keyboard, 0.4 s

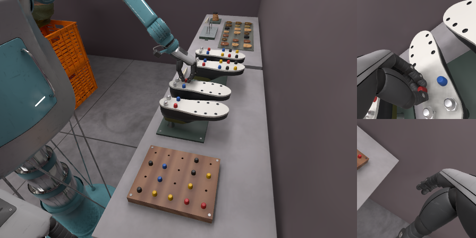R -200 346 96, 0 100 0, 94 0 -34, 96, tips 15 -12 123, 21 106 124, 4 106 125. L 27 465 755, 0 100 0, -100 0 5, 7, tips 15 -34 125, 25 -56 126, 7 -57 125. Base. Camera 586, -1 68 73, 100 1 0

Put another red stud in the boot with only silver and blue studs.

L> x2 thumb -2 8 2 index 1 -4 2 middle 0 -2 1
